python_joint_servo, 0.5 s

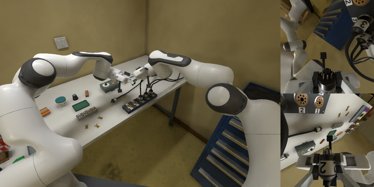R joints 9 55 40 62 27 55 -45, 692 171 1046, -20 81 -55, -80 19 57, 31. L joints -45 48 57 98 39 70 -81, 680 179 1026, -21 -95 -23, 83 -5 -56, 31. Camera -78 13 1528, 78 12 -61, 15 -99 0
right.servo_j([0.149, 0.965, 0.705, 1.085, 0.470, 0.963, -0.778])
right.gripper.move(0.031)
left.servo_j([-0.792, 0.840, 1.002, 1.708, 0.685, 1.229, -1.420])
left.gripper.move(0.031)

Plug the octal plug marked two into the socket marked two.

right.servo_j([0.152, 0.968, 0.705, 1.078, 0.467, 0.971, -0.778])
right.gripper.move(0.000)
left.servo_j([-0.791, 0.841, 1.000, 1.704, 0.683, 1.231, -1.419])
left.gripper.move(0.045)
